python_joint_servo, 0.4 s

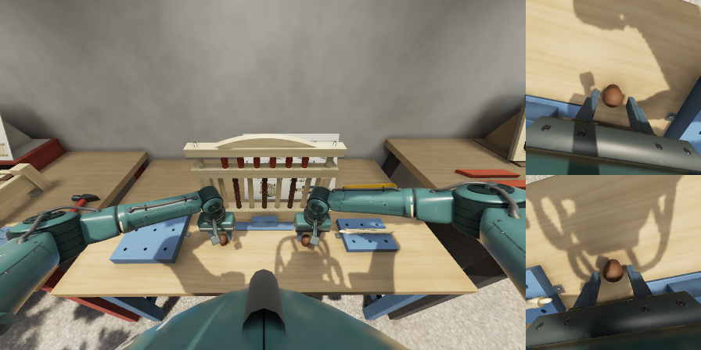R joints 72 35 -107 91 73 -64 62, 439 -159 46, 0 1 -100, -1 100 1, 48. L joints 57 35 -86 91 63 -75 59, 440 152 46, 0 0 -100, -1 100 0, 48. Torso joints 365. Base. Head 0 42. Camera 113 0 640, 75 0 -67, 0 -100 0
right.servo_j([1.249, 0.606, -1.861, 1.592, 1.269, -1.110, 1.081])
right.gripper.move(0.048)
left.servo_j([1.001, 0.607, -1.507, 1.582, 1.095, -1.316, 1.030])
left.gripper.move(0.048)
torso.move(0.365)
base.move(0.000, 0.000, 0.000)
head.move(0.004, 0.728)

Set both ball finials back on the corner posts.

right.servo_j([1.195, 0.574, -1.867, 1.518, 1.247, -1.066, 1.060])
left.servo_j([0.958, 0.575, -1.519, 1.508, 1.064, -1.262, 1.008])
